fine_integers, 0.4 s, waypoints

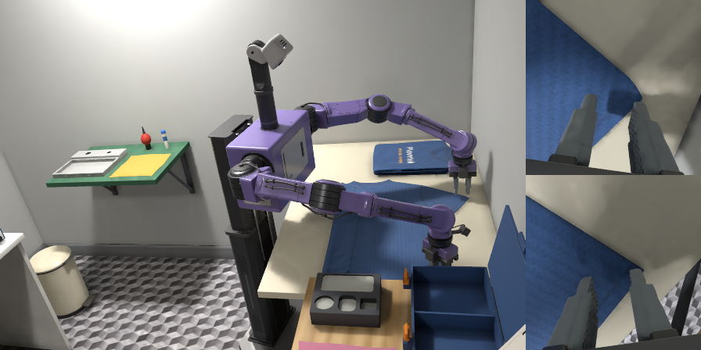R 634 -148 40, -1 0 -100, 84 -54 -1, 32. L 635 367 41, 0 0 -100, 98 21 0, 32. Base. Camera 826 -1363 1068, -47 76 -45, 88 44 -17
63407,-14785,4029,-27502,-15021,124,3214,63486,36667,4099,-19720,-24440,48,3187,0,0,0

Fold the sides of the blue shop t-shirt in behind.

63919,-14885,1490,-27587,-15060,-7,3214,63669,36746,1479,-19735,-24458,14,3187,12,0,-1
